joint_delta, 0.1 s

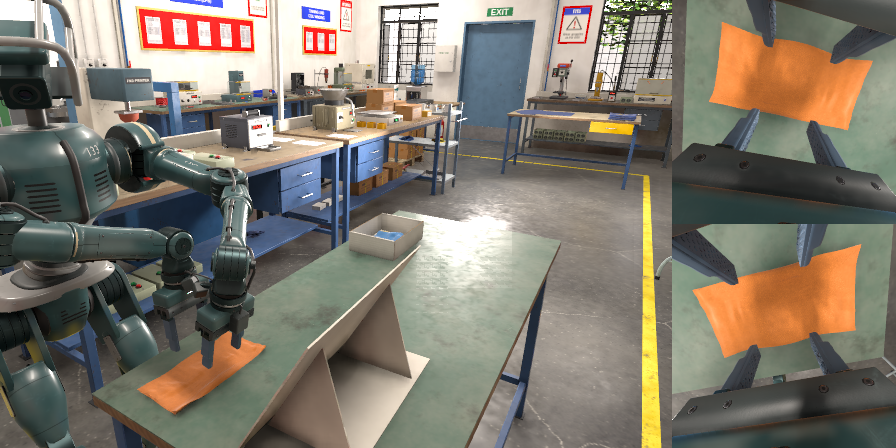R joints 89 7 -108 91 -96 71 -95, 425 35 67, 8 0 -100, 1 -100 0, 69. L joints 82 6 -98 54 98 -86 -132, 523 33 68, -20 -1 -98, -1 100 0, 67. Torso joints 402. Base. Camera 1140 -503 621, -51 79 -33, 84 55 1

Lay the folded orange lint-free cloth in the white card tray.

R500501499502498498501500 L496501507499494497500503 B500500500
